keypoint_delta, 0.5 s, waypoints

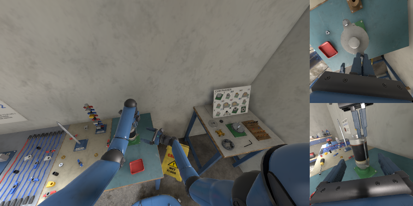R -75 776 441, -94 9 33, 33 0 94, 94. L -151 715 485, 0 100 0, 37 0 93, 9. Base. Camera 939, 0 70 71, 100 0 0

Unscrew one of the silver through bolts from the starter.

R500500500 L499499499475501487525500512 B500500500
